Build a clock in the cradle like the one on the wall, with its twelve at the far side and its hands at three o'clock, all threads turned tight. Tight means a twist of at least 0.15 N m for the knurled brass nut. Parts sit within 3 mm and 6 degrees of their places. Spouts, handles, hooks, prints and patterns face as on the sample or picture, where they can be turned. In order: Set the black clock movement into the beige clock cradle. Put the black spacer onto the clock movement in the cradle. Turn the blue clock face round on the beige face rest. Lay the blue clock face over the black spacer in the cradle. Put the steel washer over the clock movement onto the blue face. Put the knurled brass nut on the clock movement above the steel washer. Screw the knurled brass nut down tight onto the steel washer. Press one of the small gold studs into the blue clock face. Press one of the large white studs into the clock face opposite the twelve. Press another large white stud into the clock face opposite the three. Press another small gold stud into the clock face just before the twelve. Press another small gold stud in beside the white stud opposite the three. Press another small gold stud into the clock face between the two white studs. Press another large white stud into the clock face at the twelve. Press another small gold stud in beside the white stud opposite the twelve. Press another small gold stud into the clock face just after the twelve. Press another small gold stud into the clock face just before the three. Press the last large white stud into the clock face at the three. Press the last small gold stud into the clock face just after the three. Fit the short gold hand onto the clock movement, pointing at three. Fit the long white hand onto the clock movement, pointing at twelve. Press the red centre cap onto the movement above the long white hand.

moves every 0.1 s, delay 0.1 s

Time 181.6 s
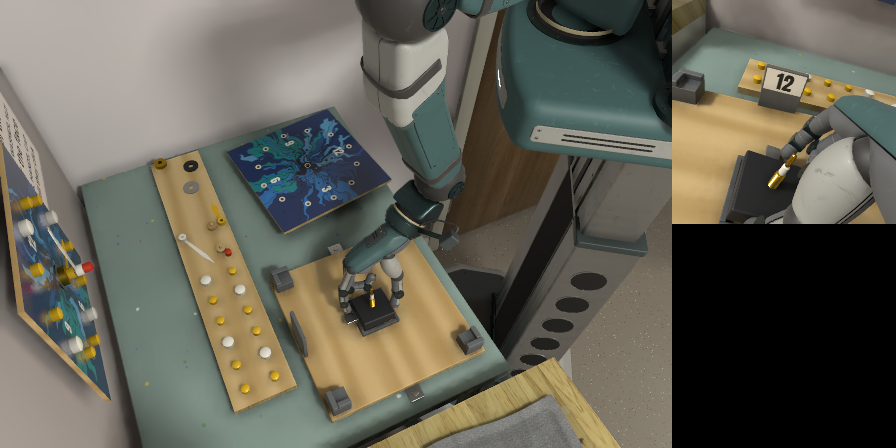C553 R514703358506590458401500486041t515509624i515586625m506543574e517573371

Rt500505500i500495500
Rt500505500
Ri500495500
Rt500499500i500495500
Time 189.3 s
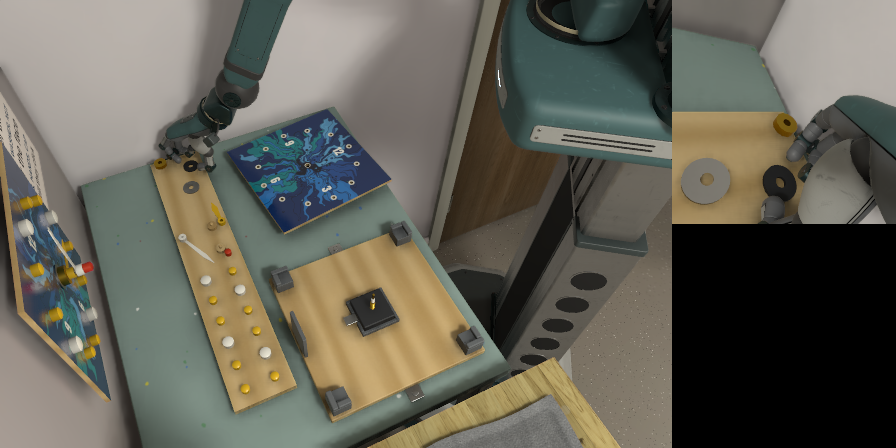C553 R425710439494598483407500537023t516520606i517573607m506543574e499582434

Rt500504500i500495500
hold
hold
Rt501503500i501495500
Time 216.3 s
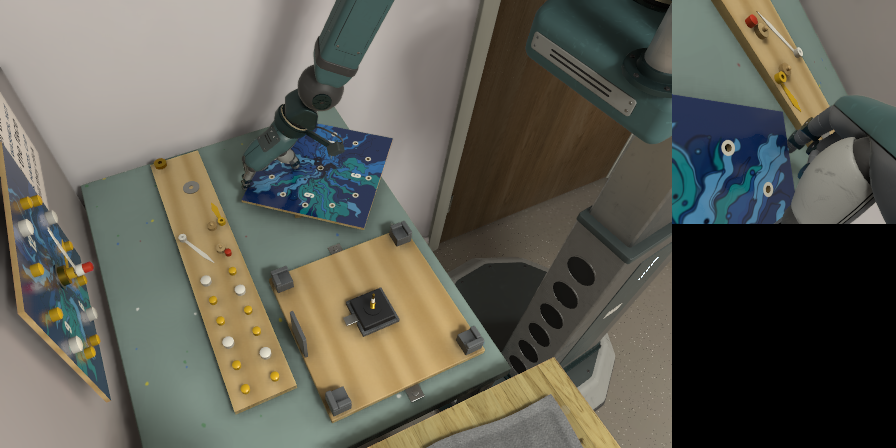C553 R466703428494596527410507457064t514490622i516595626m506543574e537573433

hold
Rt504502501
Rt505502501i501500500
Ri500501500
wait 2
Rt506501500
hold
Ri500500499
hold
Rt506502500i499501499
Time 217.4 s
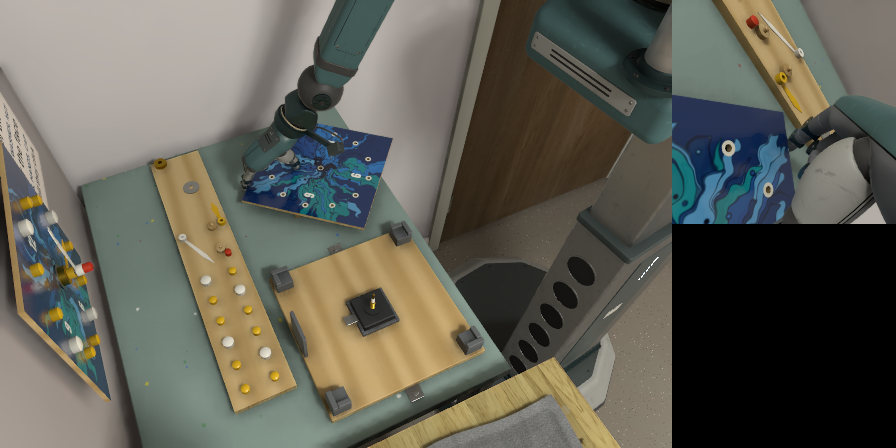C553 R466703428494596527410507457065t515490623i516597626m506543574e537573433

Rt506502501i499504500
Ri499507499
Ri500506499
Rt506502500
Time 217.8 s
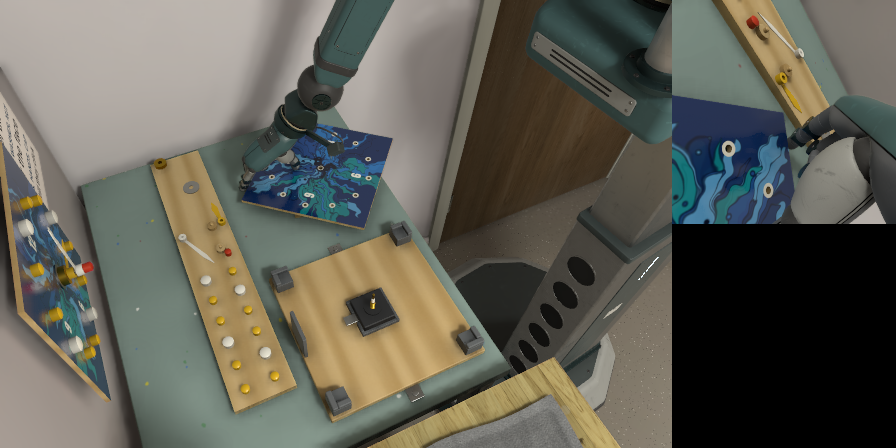C553 R466703428494596527410507457068t515490623i515602625m506543574e537573433

hold
Ri500501500
Rt507501500
Rt507502501
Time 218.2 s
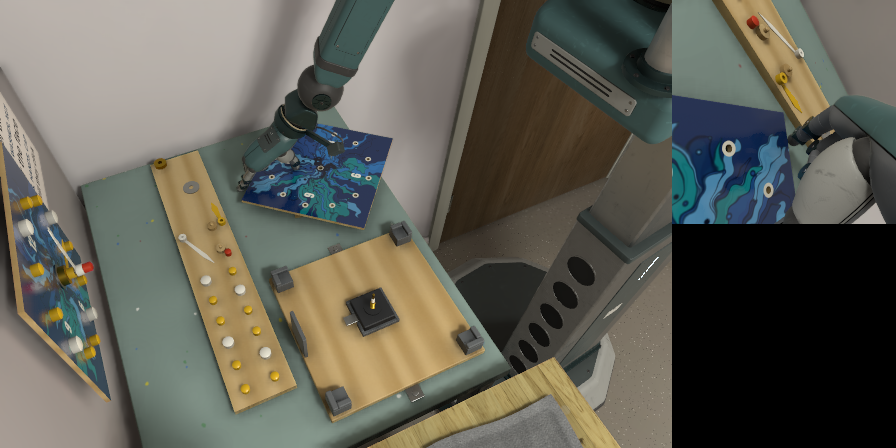C553 R466703428495596527410507456069t516490622i515605624m506543574e537573433

Rt505503501
Rt503503501
R501503500
Rt503503500
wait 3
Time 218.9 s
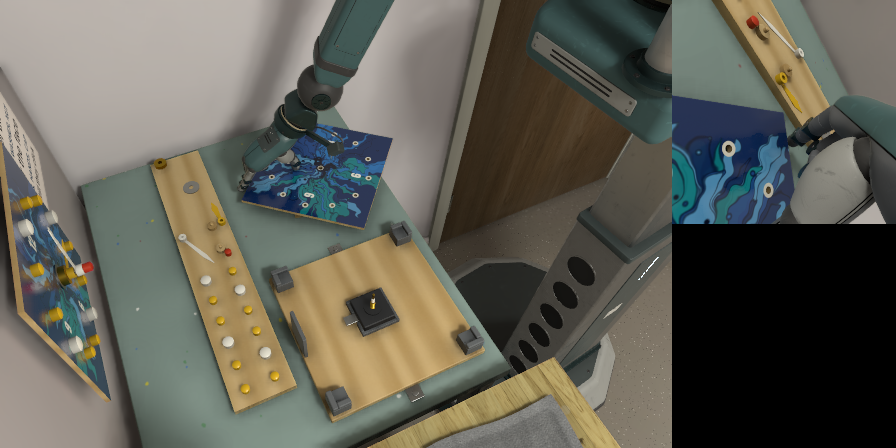C553 R466703428495596527410507457068t516491622i515604624m506543574e537573433

hold
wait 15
R501503495503495504500
R502502490506489507500
R503503487508486509500
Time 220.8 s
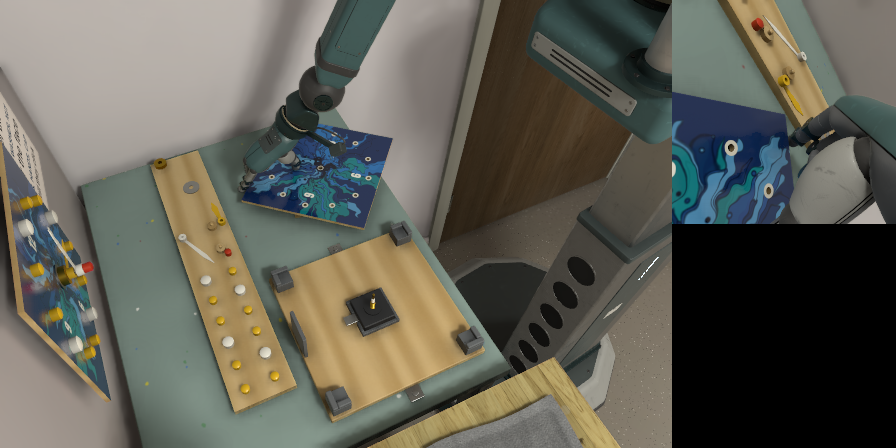C553 R466703427491595530413507452068t517490622i515604624m506543574e537573432

R503504485508486508500
R505504485508486508500i501502500
R506504485509486509500t502503501
R507505485509486509500i502501500
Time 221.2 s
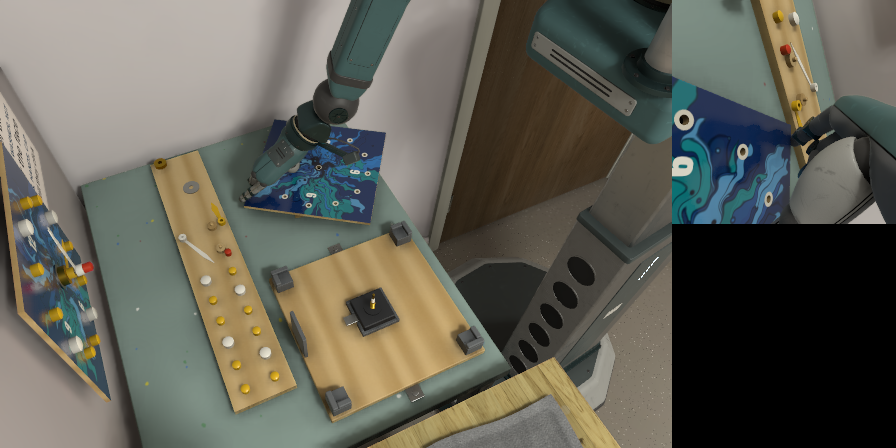C553 R467703423474589538424505435070t517490622i514606624m506543574e537573429

R508505485508487510500
R508505486508488510500
R509505488508488511500i502499501
R509505489508489512500
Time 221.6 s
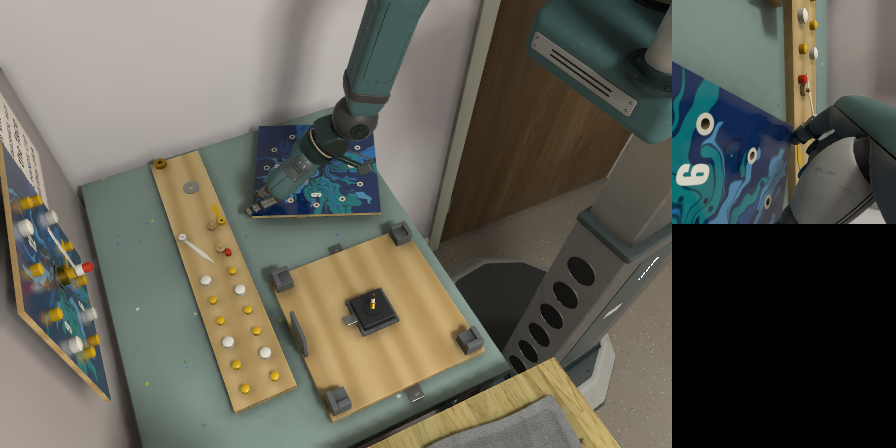C553 R469703418454578542437505423071t515489622i515607623m506543574e538575425

R508504491507491510500
R504501495501498502500i502499501
R499497499495505494500
R497490500493507493500i502498501
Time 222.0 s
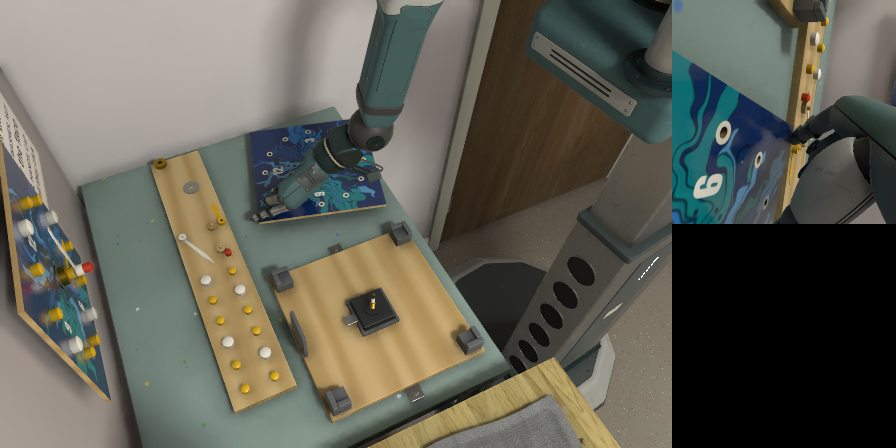C553 R471703416445572543443505418069t515491622i515607623m506543574e538577423

R497484501495505495500
R498478500t499498501i500501500
R500477500499501499500t497496500i499501499
R501485500
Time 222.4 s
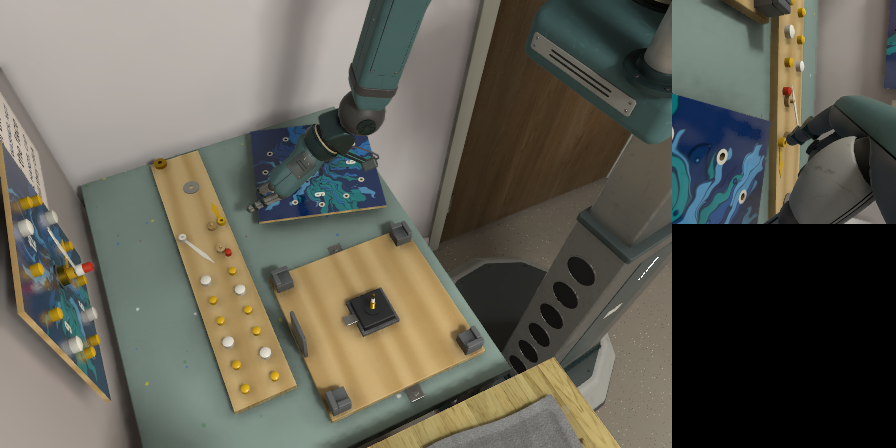C553 R470696416452577541439504421068t518490624i517604624m506543574e539570424

hold
Rt499499500
hold
hold
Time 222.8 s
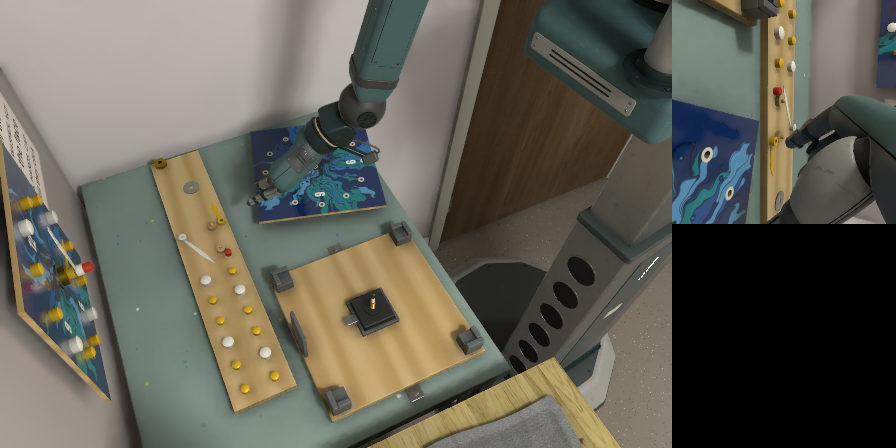C553 R470694416453578541438504421070t515488623i516601625m506543574e540566424

hold
Rm500500501
Ri501505499m499502514
Ri504505499m498513534
Ri505504499m498544546
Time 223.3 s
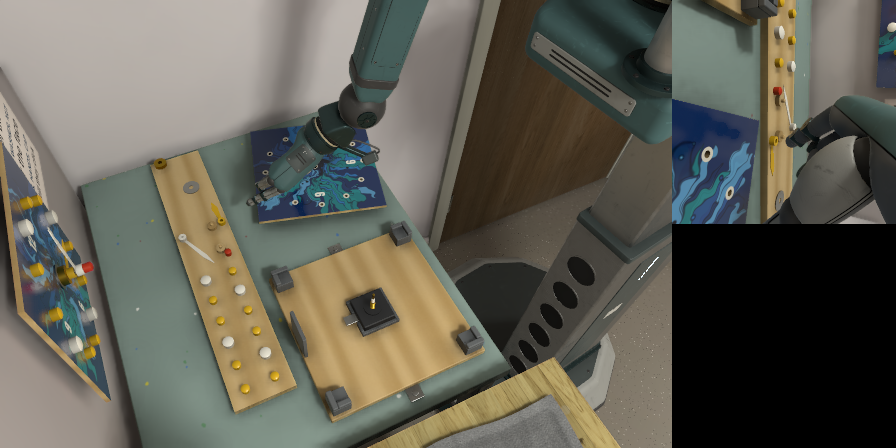C553 R470694416453578541438504421070t515488623i516604624m506543583e540566424

Ri504501500m499553535
Rm500547515
Rm500525502
Rm500512500
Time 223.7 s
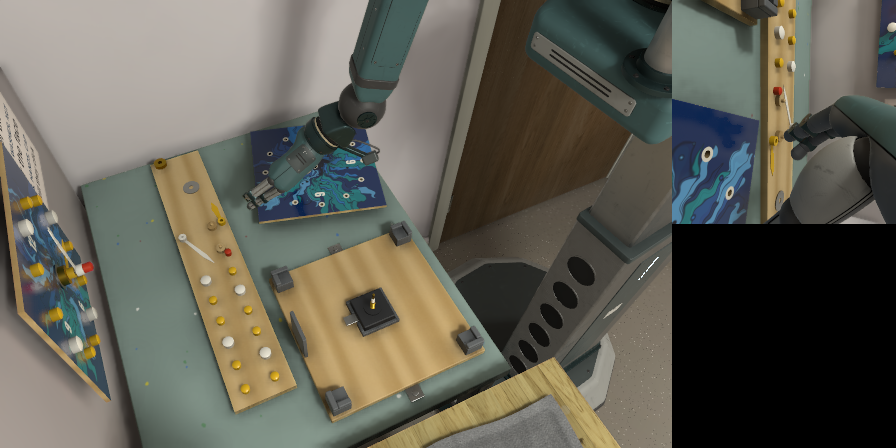C553 R470694416453578541438504421096t515488623i521606624m504599626e540566424

hold
B495500500
B483500500
B470500500
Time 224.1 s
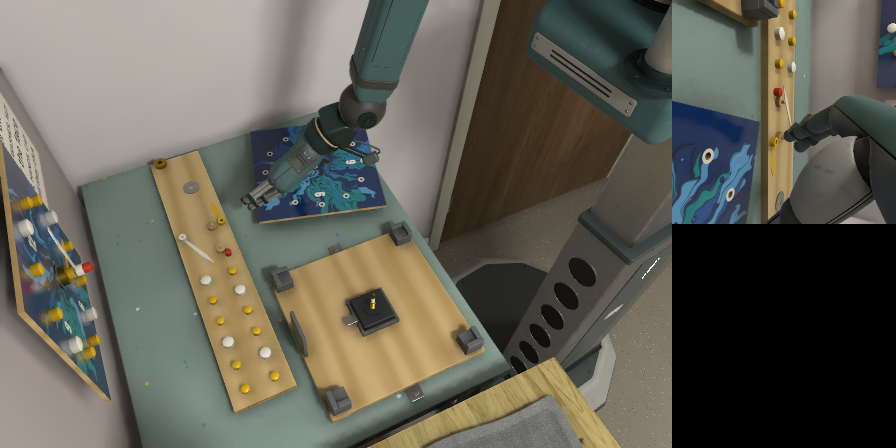C553 R470694415453578541438504421096t515488623i521606624m504606626e540566423

B465500500
B472500500
R499500502
hold
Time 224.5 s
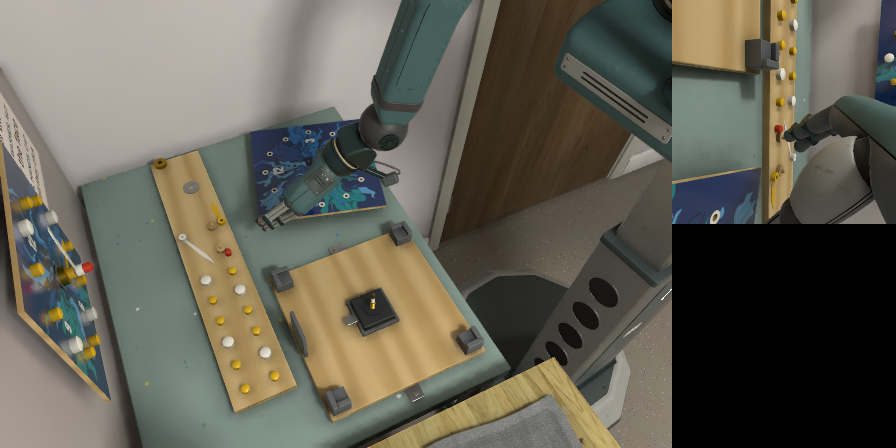C553 R478693403452577542438504421096t515488623i521606624m504606626e547566412

hold
hold
hold
hold
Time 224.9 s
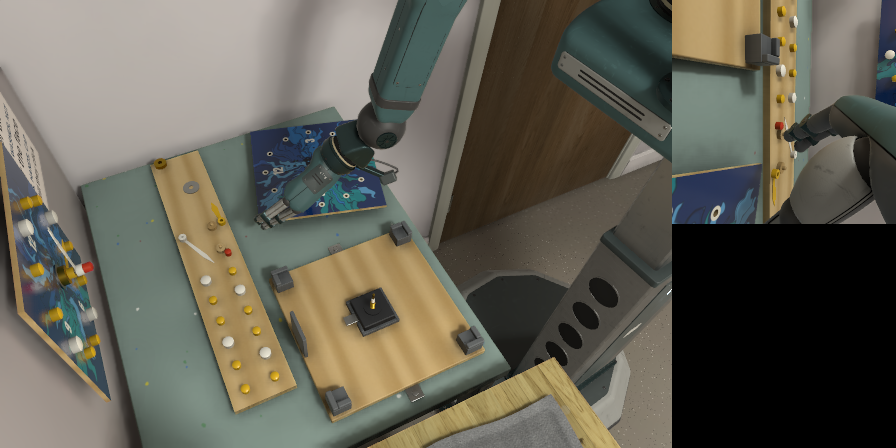C553 R477693404453578541438504422096t515488623i521606624m504606626e547566413

hold
R508496503507494498500t500506501i500494501m500493499
R516492505515487496500t500511501i500488501m500488499
R521492509519484494500t500515501i500486501m500488500
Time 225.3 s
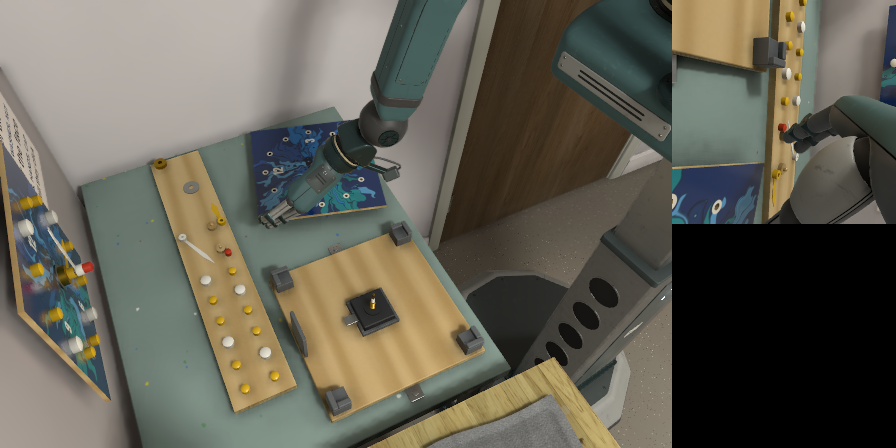C553 R479692405451575544443511418095t515492624i521602625m504602625e547565412

R522494514520482493500t500513500i500488500m500487500
R522495516520481493500t500512500i500489500m500487501
R522495517519481493500t500513500i500489500m500488500
R522496518518481492500t500513500i500489500m500488500
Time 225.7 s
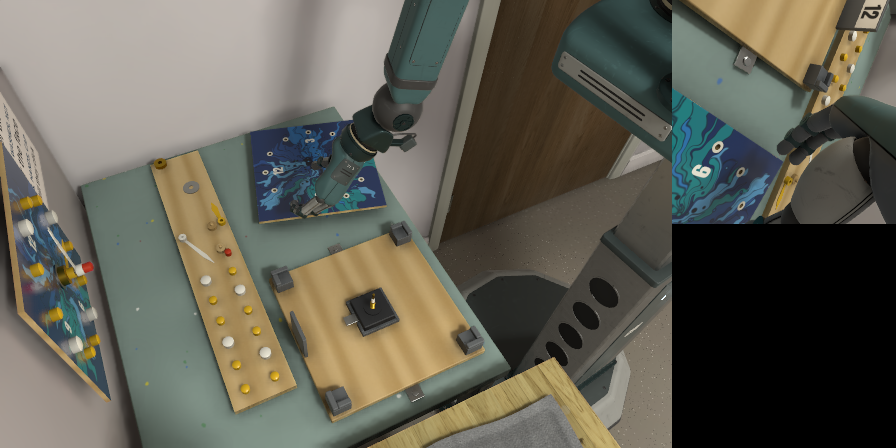C553 R489689411444566551469540414062t515508624i521585626m504586625e550557413

R521497519518480492500t500511500i500488500m500488500
R521499520517480492500t500509500i500488500m500488500
R521500520515481492500t500508500i500494500m500495500
R521500520514481492500t500503500i500496500m500495500
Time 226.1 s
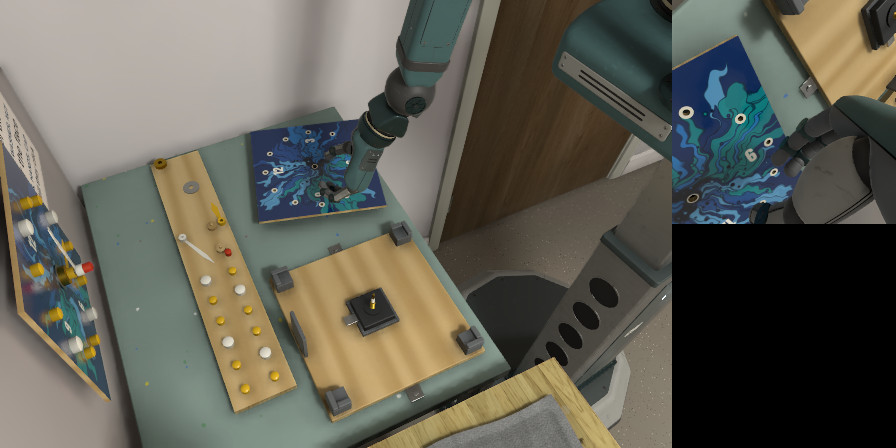C553 R498688419436559549500564423034t515521625i521571626m504571625e551552416

R520500521513480492500t500503500
R520501522513480491500t500503499i500495499m500497499
R520501522511481491500t500501500i500499500m500499500
R519502522510481491500t500501500
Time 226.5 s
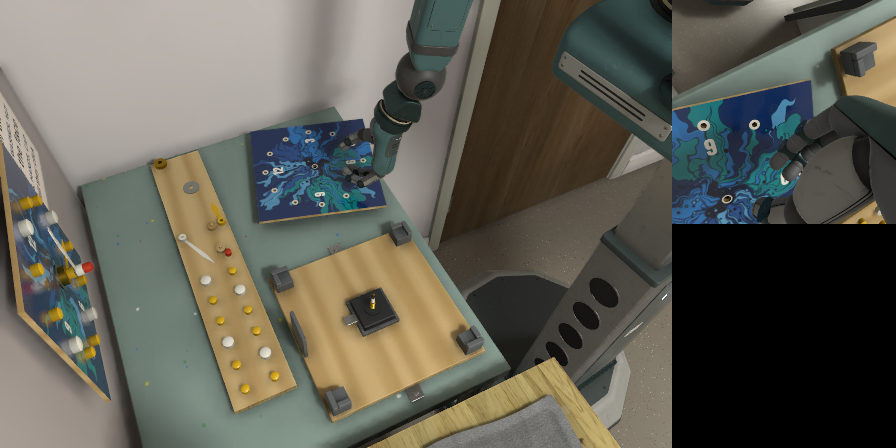C553 R506688427430558540529576441026t515526624i521567625m504567625e552549421

R519504523509481490500
R518505523508482490500
R517506522506482491500
R516508522505483491500
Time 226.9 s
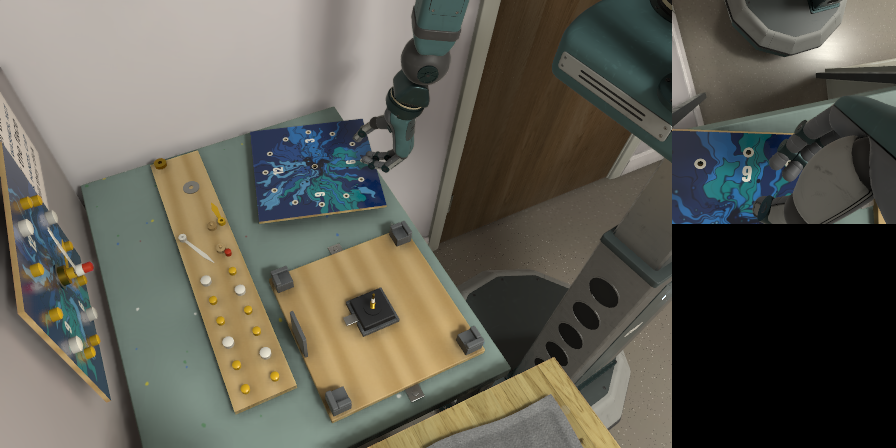C553 R514690436428564528553576463027t515526624i521568626m504568625e552548427

R515511522504485492500
R512515520502490494500
R509518518501495496500
R504519513
